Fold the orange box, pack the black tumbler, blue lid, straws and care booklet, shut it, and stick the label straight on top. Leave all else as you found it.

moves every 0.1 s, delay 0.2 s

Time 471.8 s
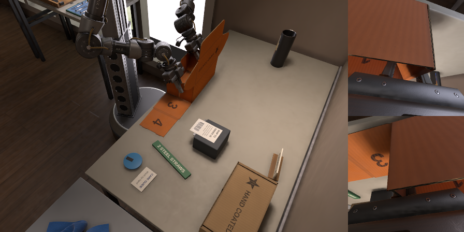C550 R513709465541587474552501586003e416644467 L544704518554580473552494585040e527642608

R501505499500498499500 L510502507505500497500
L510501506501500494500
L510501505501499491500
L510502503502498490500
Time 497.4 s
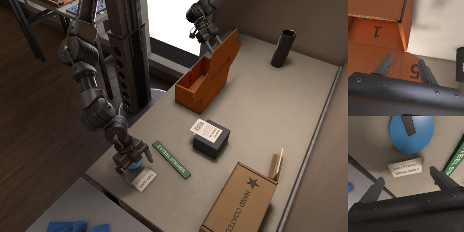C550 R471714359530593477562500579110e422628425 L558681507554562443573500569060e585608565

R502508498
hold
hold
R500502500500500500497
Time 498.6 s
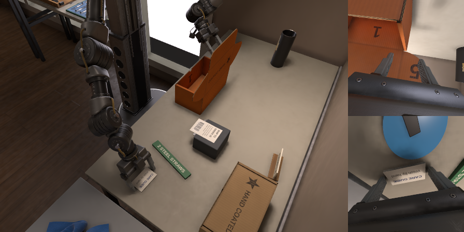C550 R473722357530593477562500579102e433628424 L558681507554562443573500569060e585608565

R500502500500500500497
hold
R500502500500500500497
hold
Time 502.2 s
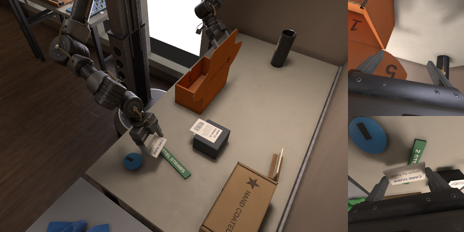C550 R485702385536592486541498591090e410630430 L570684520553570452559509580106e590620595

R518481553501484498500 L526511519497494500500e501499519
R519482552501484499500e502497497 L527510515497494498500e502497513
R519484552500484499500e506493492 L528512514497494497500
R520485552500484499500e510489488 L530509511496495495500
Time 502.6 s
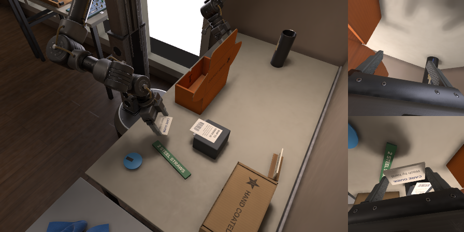C550 R492695406540591494521497598090e407630432 L580688528556569455551514585106e591622607

R521485552500483499500e515489487 L531508509496495494500e500500501
R522485552500483499500e522488485 L532506507497495493500e494510507
R523487553500482500500e528488484 L533505505498495492500e490516510
R524489551500482500500e535489485 L534502504498496491500e491514506
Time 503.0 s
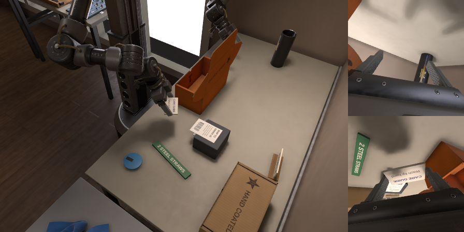C550 R500689426541591502500498600090e411627428 L592692532563564456545515588106e591621609

R526491550500482500500e541491487 L534501503497496490500
R528493549500482500500e547492489 L534499502498496490500
R529495549500482500500e552496494 L534498501499496490500
R530497547499482500500e555495497 L534497502499495490500
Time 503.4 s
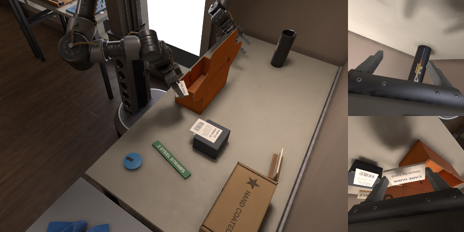C550 R509684447540591511476499597090e423623422 L605694534573554458541513590106e588626612

R532499547499481501500e559494500 L533497503499495490500
R534500545499480501500e561496507 L533496505500495491500
R535503544499481501500e561496511 L533496506501494492500
R535505542499481501500e558499517 L533496507502494492500
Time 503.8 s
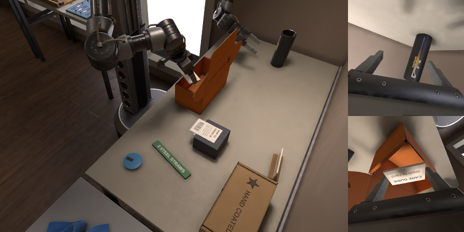C550 R522683466536591520452500588090e445621420 L619693535582543462537509592106e588627609

R537507541499480501500e558501523 L532497508502494492500
R537508540499480501500e556498525 L532497510502494492500
R535508537499481501500e554492525 L529497510502494493500
R522505523499488500500e534492516 L519497507501496495500
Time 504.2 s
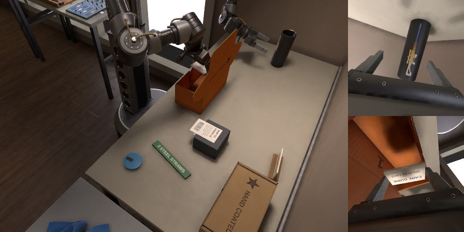C550 R536685483527592528430500571090e469621426 L632691537589534470531504595106e587627607

R509502510
R500500500
L498499499
hold
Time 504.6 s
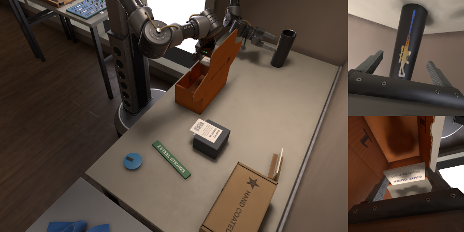C550 R546687493521593531418500557090e484618433 L641691540593527476525500597106e586628606

hold
hold
hold
R500500500 L498499500
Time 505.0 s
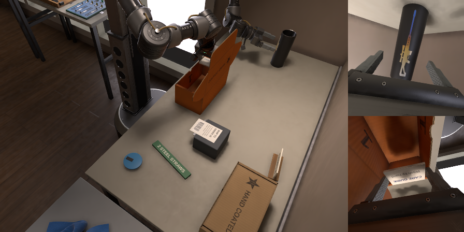C550 R546687493522593531418500558090e484618433 L640691540593527476525500597106e586628606

hold
hold
hold
R504515498
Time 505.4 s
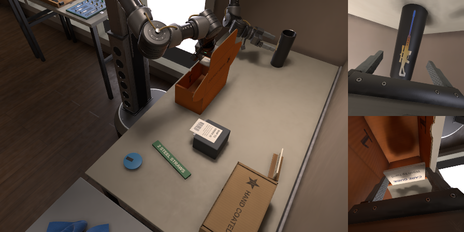C550 R546687493522593531418500558090e484618433 L640690540593527476525500597106e586628606

R506530496
R505539496 L500500500
R503539498
R501539500
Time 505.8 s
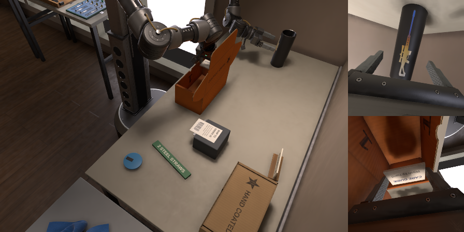C550 R547691492521593531418500557090e484621435 L640691540593527476525500597106e586628606

R500540501
R500537500
R499535500
R499526500
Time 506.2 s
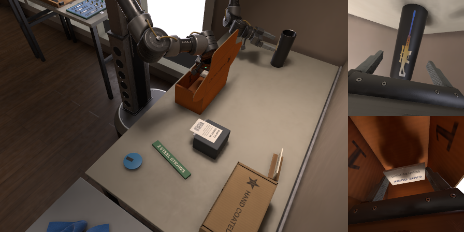C550 R548709492521593531418500557090e482628440 L640691540593527476525500597106e586628606

R499517500499500500510
R501507499
R500503500
hold
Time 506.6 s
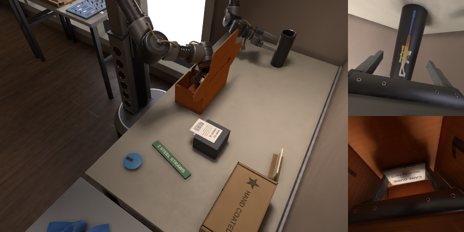C550 R548720492522593531418500557090e482633444 L640691540593527476525500597106e586628606

hold
hold
hold
hold
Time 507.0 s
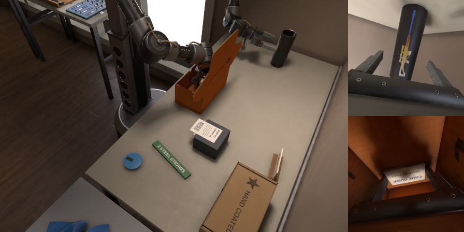C550 R548721492522593530418500557099e482633444 L640691540593527476525500597106e586628606

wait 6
R499477500
R499454500e501480481
R501440499e504473478
R499443500e506473482
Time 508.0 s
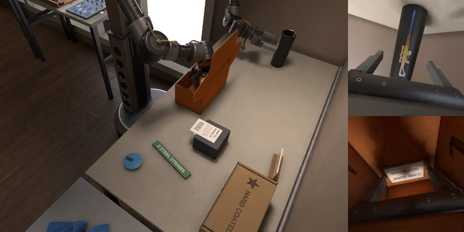C550 R548715492522593530418500558100e482633443 L640691540593527476525500597106e586628606

R495449501
R491455501501500500507
R483468495500502500500
R475479485499505498500
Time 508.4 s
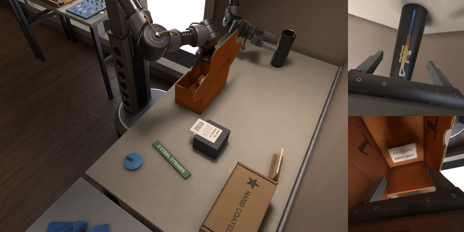C550 R547694492522593530418501558100e483622436 L640691540593527476525500597106e586628606

R465488474499507497500
R458492466499508496500
R456494462498509496500
R456497462498509497500
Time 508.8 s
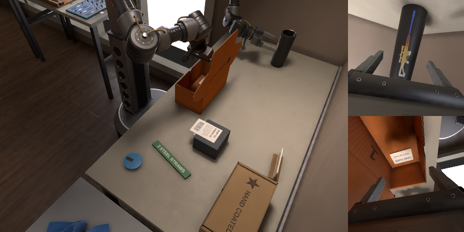C550 R538686487526592528422503562107e474619428 L640691540593527476525500597106e586628606

R458499460499509498500
R460501458499509498500
R461504456499509498500e438483487
R462506455499510499500e441481491
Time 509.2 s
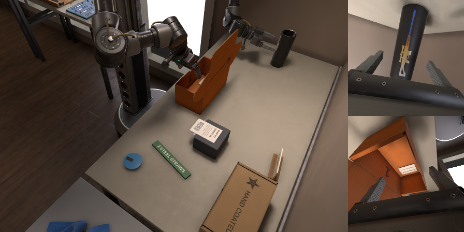C550 R521684471533592522431508571107e450616418 L640691540593527476525500597106e586628606

R464509454500510500500e445481495
R466511453500510500500e450480498
R469514452500509501500
R470515451500510501500
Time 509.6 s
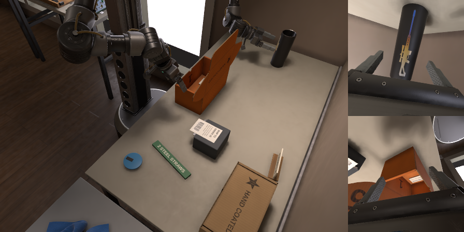C550 R504687451537591516442510581107e426609414 L640690540593527476525500597106e586628606

R472516451501510502500
R473517449500510502500
R474518449500510503500
R474518449500510504500
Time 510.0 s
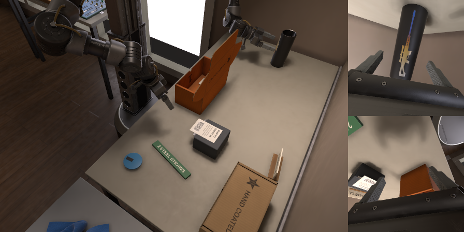C550 R493692434538592512452509587107e411602415 L640691540593527476525500597106e586628606

R474516450501510504500
R473515450501510505500
R472515450500511506500
R472513449500511507500
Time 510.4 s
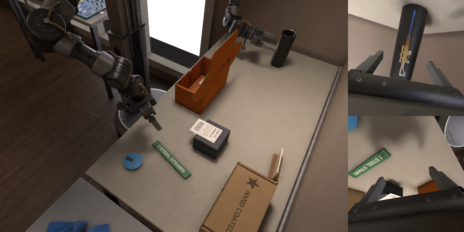C550 R481700411534594507466505594107e407600415 L640691540593527476525500597106e586628606

R472512450500510507500
R470510449500510508500
R468509449500511508500
R470507454500510508500
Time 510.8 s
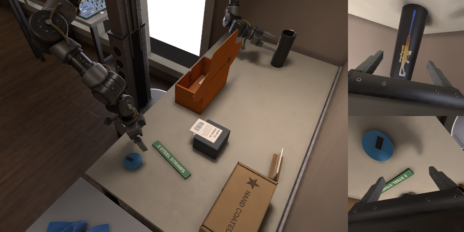C550 R469706391526597504479502598107e408601415 L640691540593527476525500597106e586628606

R480504470500507506500
R493501488
hold
hold
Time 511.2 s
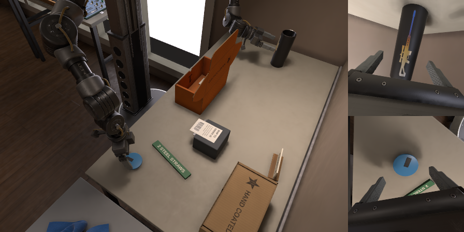C550 R459708376518598502491499600107e415604414 L640691540593527476525500597106e586628606

hold
R499513500
R499525500
R500530501
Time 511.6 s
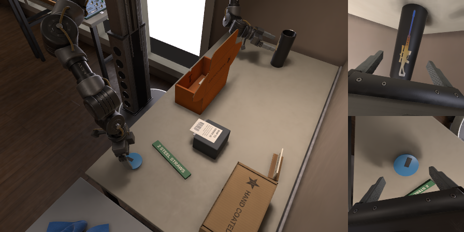C550 R459708376517598502491500600107e416604414 L640691540593527476525500597106e586628606

R501525500
R501519501
R501513501
R501507500
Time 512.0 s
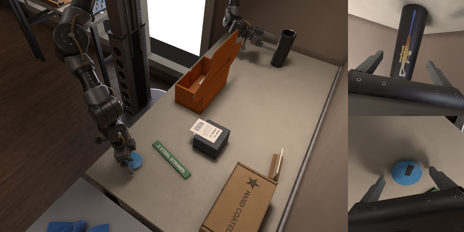C550 R459719376517598502491500600107e421611416 L640691540593527476525500597106e586628606

hold
hold
R500499500500500500497
hold
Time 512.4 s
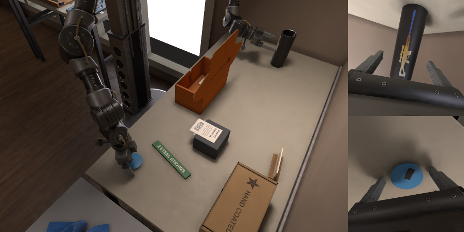C550 R460722376517598502491500600107e424614417 L640691540593527476525500597106e586628606

hold
R500500500500500500497
hold
R500500500500500500497
